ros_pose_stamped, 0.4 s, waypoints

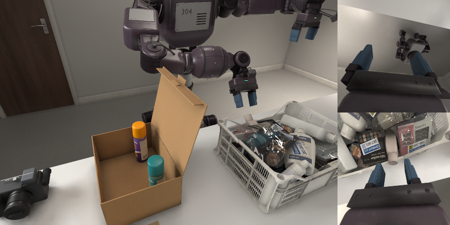R 623 4 176, 62 -10 -78, -17 -99 0, 49. L 477 401 366, 0 0 -100, 0 -100 0, 94. Camera 1145 -537 574, -78 31 -54, 37 93 0
right_pose: {position: {x: 0.6233, y: 0.0035, z: 0.1755}, orientation: {x: 0.939, y: -0.079, z: 0.333, w: 0.027}}
right_gripper: {position: 0.0485}
left_pose: {position: {x: 0.4771, y: 0.4014, z: 0.3659}, orientation: {x: 1.000, y: 0.000, z: 0.002, w: 0.000}}
left_gripper: {position: 0.0940}

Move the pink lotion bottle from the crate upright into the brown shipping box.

right_pose: {position: {x: 0.6608, y: 0.0015, z: 0.1320}, orientation: {x: 0.939, y: -0.078, z: 0.334, w: 0.026}}
left_pose: {position: {x: 0.4777, y: 0.4015, z: 0.3656}, orientation: {x: 1.000, y: 0.000, z: 0.001, w: 0.000}}
